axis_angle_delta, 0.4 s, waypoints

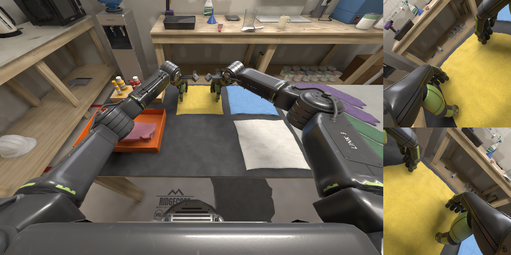R 694 -133 29, 1 3 -100, 98 19 1, 67, tips 15 6 124, 21 87 126, 4 87 125, -13 88 122, -27 90 109. L 698 46 30, 2 -1 -100, -98 22 -2, 66, tips 15 -6 124, 21 -87 126, 4 -88 126, -12 -88 122, -28 -89 109. Base. Head 0 52. Camera 100 -1 494, 61 0 -79, 0 -100 0

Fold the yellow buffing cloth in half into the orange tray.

right position: 0.1 0.0 -0.6; rotation: -0.22 0.32 0.92 0.5; thumb: 0.0 0.0 0.0; index: 0.0 0.0 0.0; middle: 0.0 0.0 0.0; ring: 0.0 0.0 0.0; little: 0.0 0.0 0.0
left position: 0.0 -0.1 -0.6; thumb: 0.0 0.0 0.0; index: 0.0 0.0 0.0; middle: 0.0 0.0 0.0; ring: 0.0 0.0 0.0; little: 0.0 0.0 0.0
base: 0.0 0.1 0.0
head: 0.1 0.0
